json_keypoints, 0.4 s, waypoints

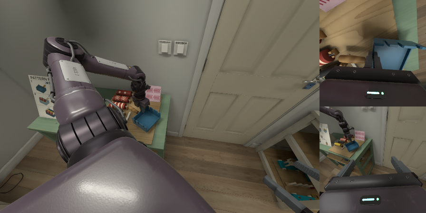R 406 -94 344, 31 85 -42, 94 -35 -2, 110. L 327 533 79, 0 -1 -100, 24 -97 1, 4. Base. Camera 103 63 689, 41 52 -75, 78 -63 0
{"right": {"points": [368.7, -196.0, 394.1, 345.5, -70.9, 344.9, 467.1, -116.8, 342.4]}, "left": {"points": [327.5, 534.8, 199.2, 330.1, 522.0, 79.3, 324.3, 544.9, 79.0]}, "base": [0.0, 0.0, 0.000]}

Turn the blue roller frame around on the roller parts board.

{"right": {"points": [368.7, -197.0, 393.8, 345.5, -71.8, 344.7, 467.1, -117.7, 342.3]}, "left": {"points": [337.6, 534.7, 199.1, 337.2, 523.1, 79.3, 338.3, 543.3, 79.0]}, "base": [-0.4, -0.4, 0.000]}
